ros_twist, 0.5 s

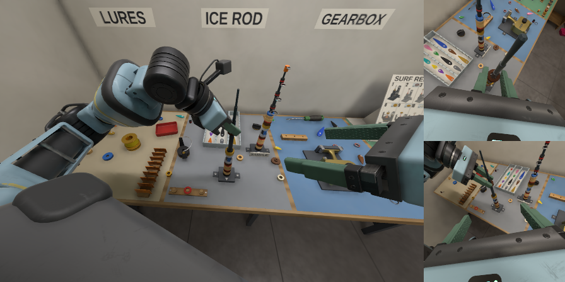R 414 -51 332, 38 68 -63, 87 -49 0, 110. L 496 114 252, 48 -48 -73, -71 -70 -1, 27. Base. Head 26 46. Camera 202 35 505, 63 30 -72, 44 -90 0

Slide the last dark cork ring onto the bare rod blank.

right_twist: {linear: {x: 0.000, y: 0.000, z: 0.000}, angular: {x: 0.00, y: 0.00, z: 0.00}}
right_gripper: {position: 0.110}
left_twist: {linear: {x: 0.000, y: 0.000, z: -0.019}, angular: {x: -0.02, y: 0.02, z: 0.00}}
left_gripper: {position: 0.023}
cmd_vel: {linear: {x: 0.000, y: 0.000}, angular: {z: 0.000}}
head: {pan: 0.00, tilt: 0.00}
